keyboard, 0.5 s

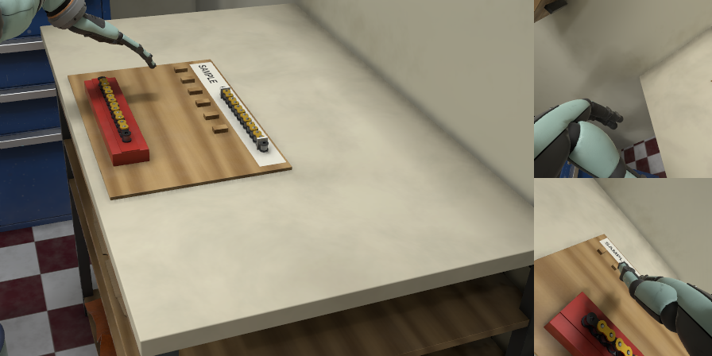R -257 531 1161, 0 100 0, 93 0 36, 27, tips 56 79 66, 20 118 84, 3 120 94. L -416 251 1427, 0 100 0, -73 0 -69, 81, tips 13 10 103, 18 -89 104, 3 -90 105. Camera 1426, 2 54 84, 100 -4 0

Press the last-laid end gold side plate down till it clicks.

R> x27 thumb -19 -39 11 index -6 -74 22 middle 1 -86 -17
